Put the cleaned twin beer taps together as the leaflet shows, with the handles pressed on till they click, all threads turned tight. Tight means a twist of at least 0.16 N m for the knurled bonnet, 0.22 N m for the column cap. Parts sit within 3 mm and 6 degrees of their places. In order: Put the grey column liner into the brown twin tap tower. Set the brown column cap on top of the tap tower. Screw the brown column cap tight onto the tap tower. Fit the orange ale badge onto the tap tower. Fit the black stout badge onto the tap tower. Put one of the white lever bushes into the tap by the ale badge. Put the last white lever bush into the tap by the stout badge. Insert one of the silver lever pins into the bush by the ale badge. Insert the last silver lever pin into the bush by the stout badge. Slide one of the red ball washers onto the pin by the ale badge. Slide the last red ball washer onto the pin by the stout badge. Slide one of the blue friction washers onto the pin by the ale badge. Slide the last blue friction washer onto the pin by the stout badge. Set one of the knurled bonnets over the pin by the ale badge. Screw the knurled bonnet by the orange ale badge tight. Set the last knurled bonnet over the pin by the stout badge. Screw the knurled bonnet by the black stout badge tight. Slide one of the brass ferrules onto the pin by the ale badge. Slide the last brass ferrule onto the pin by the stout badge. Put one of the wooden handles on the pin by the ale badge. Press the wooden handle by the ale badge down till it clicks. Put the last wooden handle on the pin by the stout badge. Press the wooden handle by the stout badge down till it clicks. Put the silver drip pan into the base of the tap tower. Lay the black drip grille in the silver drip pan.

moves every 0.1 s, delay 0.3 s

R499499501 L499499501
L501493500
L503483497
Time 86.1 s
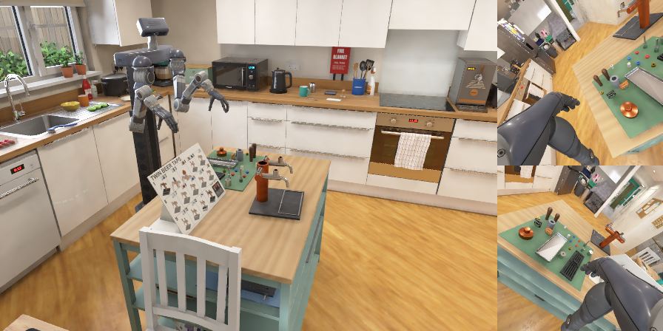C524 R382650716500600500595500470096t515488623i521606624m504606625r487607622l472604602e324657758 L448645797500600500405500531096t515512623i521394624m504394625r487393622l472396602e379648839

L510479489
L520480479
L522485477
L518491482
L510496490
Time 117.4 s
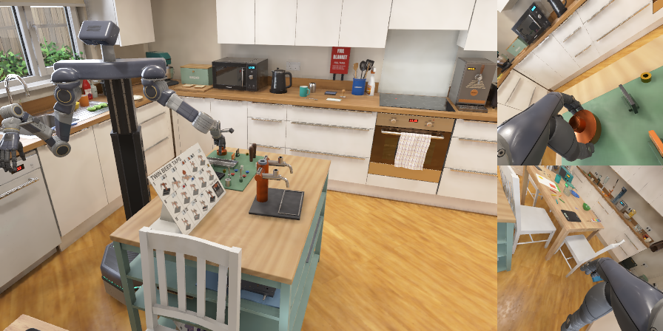C524 R243650595500600500521500402096t515488623i521606624m504606625r487607622l472604602e249657666 L455700765500600500488500401060t515491624i524417625m506417625r490459561l479460555e442623667

L517472457500507500500e489477461
L518475455500507500500e486476462
L518476455500507500500t501477498r499499499l500499499e483477464
L518476456499507500500e481478467
L518475456499507500500e479477469
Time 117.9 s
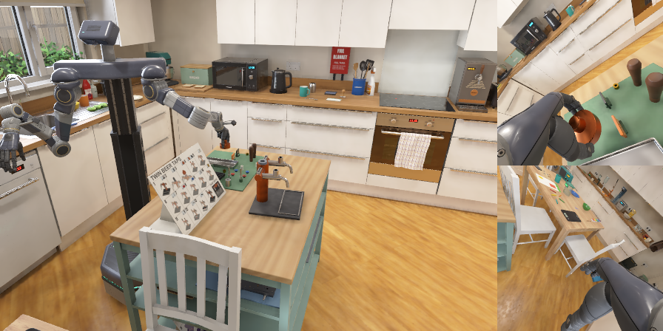C524 R243650595500600500521500402096t515488623i521606624m504606625r487607622l472604602e250657666 L464683744501600500476501403060t515491624i524417625m506417625r491459557l479460552e438611646

L518475456500507500500e477479472
L518475456500507501500e476482475
L518475455499507500500e475485478
L518475455499507500500e475485480
L518476456500507500500e476487483
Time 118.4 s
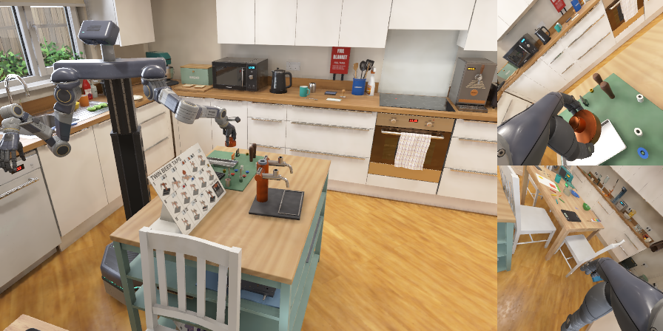C524 R242650595500600500521500402096t515488623i521606624m504606625r487607622l472604602e250657666 L474669719500600501463500407060t515491624i524417625m506417625r490458556l478459551e426599629

L519476456500507500500
L519476456499508500500
L519476455499508500500e481492490
L519478454500507500500e485493493
L519481454500507500500e489493495
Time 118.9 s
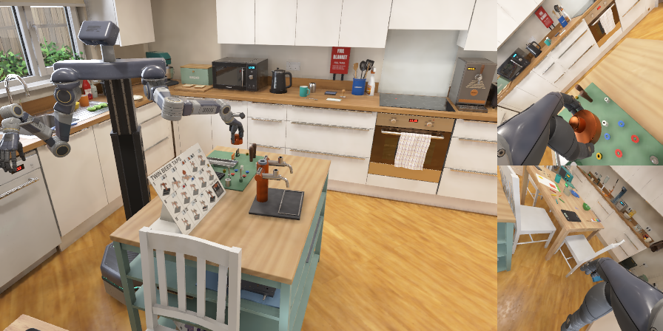C524 R242650595500600500521500402096t515488623i521606624m504606625r487607622l472604602e249657666 L485656693500600500451500413060t515491624i524417625m506417625r490458556l478459551e413594620

L519484453499508500500e491494496
L520485452499508500500e495497498
L520488452500508500500e497500499
L520492451500508500500e500500500
L520495451500508500500e505502502
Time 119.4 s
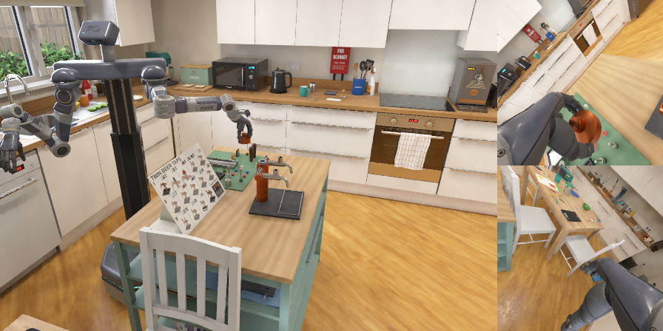C524 R242650595500600500521500402096t515488623i521606624m504606625r487607622l472604602e249657666 L496646666500600500439500421060t515491624i524417625m506417625r490458556l478459551e407591618

L520496451499508500500e508500503
L521498451499508500500e512501505
L521499452499508499500t500477497r500499499l500499499e515501506
L519500453499508499500e518503508
L517502456499507500500e520504511
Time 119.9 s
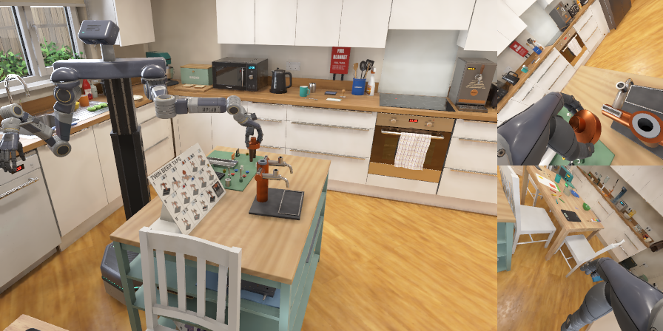C524 R242650595500600500521500402096t515488623i521606624m504606625r487607622l472604602e250657666 L508644638500600500427500431060t515491624i524417625m506417625r490458556l478459551e410591619

L512510471500505500500e517505510
L506515487e510507506
L501509496
L499501500
hold
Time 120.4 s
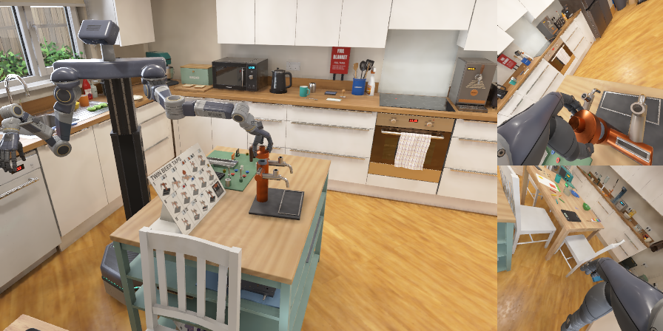C524 R243650595500600500521500402096t515488623i521606624m504606625r487607622l472604602e250657666 L517649619500600500421500439060t514491624i524417625m506417625r490457556l478458551e419594624

hold
hold
hold
L500504500
L499509500500501500500
L499510501
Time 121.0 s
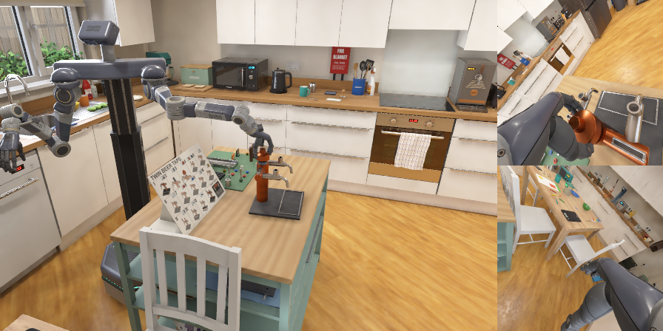C524 R242650595500600500521500402096t515488623i521606624m504606625r487607622l472604602e250657666 L517649619500600500421500439060t514491624i524417625m506417625r490457556l478458551e419594624

L499509501
L500507502
L499505501
L499502501t502478498i498512499m501512498
hold
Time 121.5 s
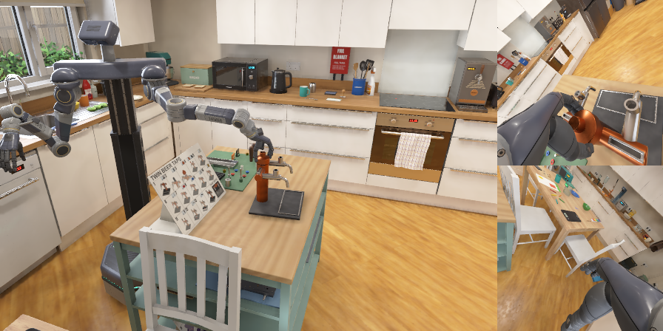C524 R243650595500600500521500402096t515488623i521606624m504606625r487607622l472604602e250657666 L517654618500600500420500440060t514491624i524417625m506417625r490457556l478458551e419597624

hold
hold
hold
hold
L498497500
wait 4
L499498500
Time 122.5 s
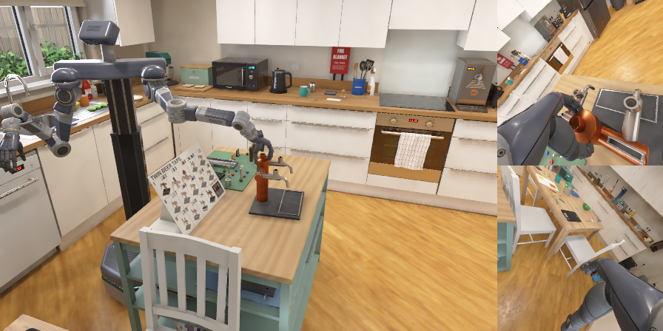C524 R243650595500600500521500402096t515488623i521606624m504606625r487607622l472604602e250657666 L517655619500600500420500440060t514491624i523417625m507417625r490457556l478458551e419598624

hold
Lt503477497
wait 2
L499499500500518500500
L499499500500536500500e480487487
Re500500500 L498499500500539499500
L498499500500536499500
L499499500500535500500
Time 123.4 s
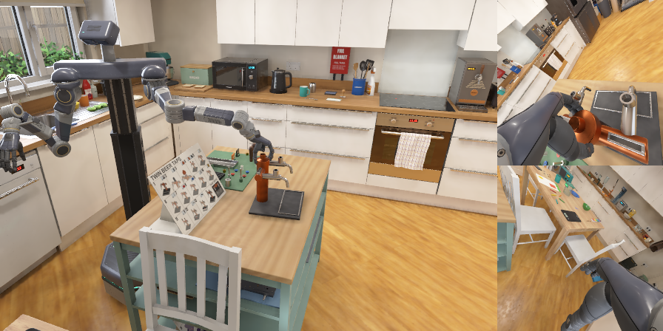C524 R242650595500600500521500402096t515488623i521606624m504606625r487607622l472604602e249657666 L517655619500600500407500463060t514491624i523417625m507417625r490457556l478458551e415595622

L499499500500534500500
L499499501499533500500
L499499500500535500500e522486514
L499499500500541500500
L499499500500545500500
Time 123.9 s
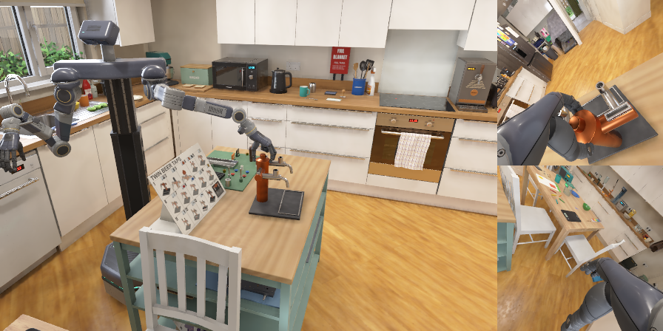C524 R242650595500600500521500402096t515488623i521606624m504606625r487607622l472604602e250657666 L517655619500600500404500527060t515491624i523416625m507417625r490457556l478458551e419580624

L499499500499546500500
L499499500499545500500e534509533
L499498501500541500500
L499498501500536500500
L499498501499524500500
